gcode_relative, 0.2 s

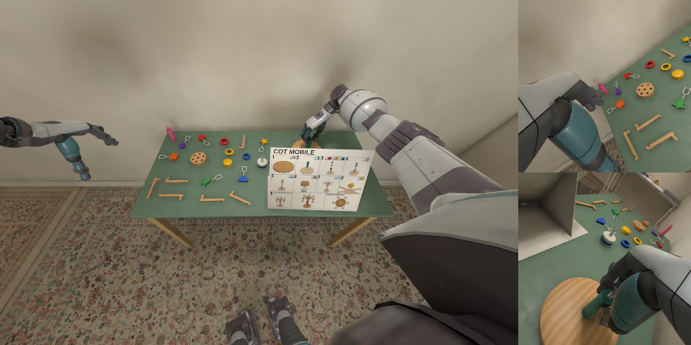R 728 -543 98, -1 -1 -100, 7 100 -1, 18, tips 22 42 153, 34 83 154, 9 77 154. L 661 334 357, 0 0 -100, -92 39 0, 119, tips 22 14 152, 30 -130 154, 6 -130 154. Base. Head -20 54. Camera 147 -23 775, 55 -20 -81, -34 -94 0

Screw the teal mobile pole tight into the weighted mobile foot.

T1 G91 G1 X-1.8 Y-1.1 Z0.3 A0.0 B0.0 C-19.2 S3.7
T1 M100 (thumb) 0.0 -7.3 1.7
T1 M100 (index) 0.9 4.5 1.1
T1 M100 (middle) 0.0 2.6 0.9
